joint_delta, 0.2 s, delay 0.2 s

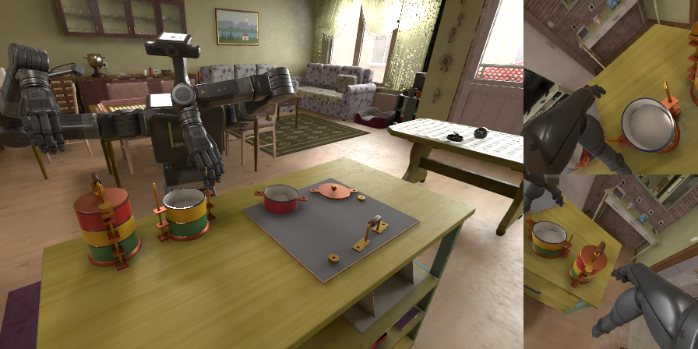R joints 108 82 -45 119 101 -101 26, 368 -354 275, 0 0 -100, 97 25 0, 96, tips 15 -12 123, 21 106 124, 4 106 125, -13 107 122, -28 104 102. L joints 130 14 -97 106 82 -92 103, 477 -10 173, 0 1 -100, -97 -23 0, 96, tips 15 32 111, 22 -125 112, 4 -125 113, -12 -126 109, -29 -121 88. Torso joints 168. Base. Camera 1186 -70 508, -85 30 -43, 33 94 1

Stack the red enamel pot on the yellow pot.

R497503499500499504497500 L475724482660438614321500t500500500m500500500r500500500l500500500 T501 B500500500
